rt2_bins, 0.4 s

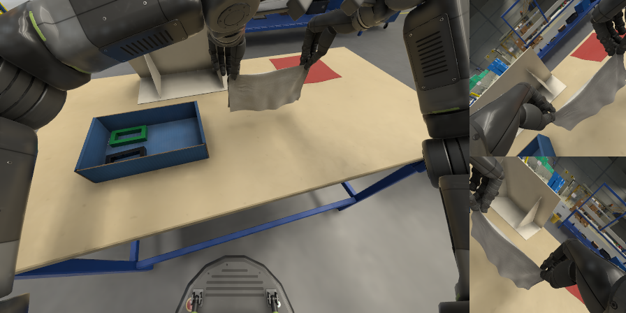R 677 -197 166, 16 9 -98, 87 46 19, 0, tips 15 37 125, 22 49 125, 4 47 125, -12 47 121, -27 49 109. L 623 2 167, 19 1 -98, -98 -3 -19, 0, tips 15 -38 125, 23 -49 125, 4 -48 126, -12 -47 122, -28 -49 109. Base. Head 0 39. Camera 216 -1 372, 57 0 -82, 0 -100 0

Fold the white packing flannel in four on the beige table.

0 133 130 128 129 127 128 255 128 128 128 128 128 128 128 128 128 128 128 128 128 128 128 133 130 128 129 126 128 255 128 128 128 128 128 128 128 128 128 128 128 128 128 128 128 128 128 128 128 128
